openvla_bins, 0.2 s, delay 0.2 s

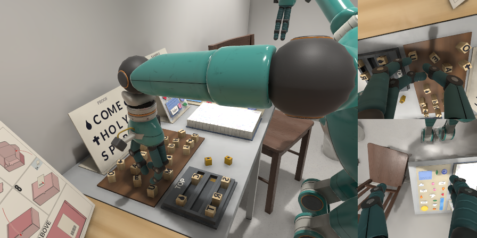R 391 -326 954, 4 88 47, -47 44 -77, 126, tips 0 -75 146, 12 74 147, -12 74 147. L -66 124 590, 5 89 45, -76 -26 60, 6, tips 0 19 145, 12 -19 147, -12 11 130. Base. Camera 1223, -4 -88 -47

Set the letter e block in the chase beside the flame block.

128 128 128 128 128 128 255 128 128 128 128 128 128 128 128 128 122 127 133 130 143 136 13 128 128 128 128 128 128 128 128 128 128 128 128
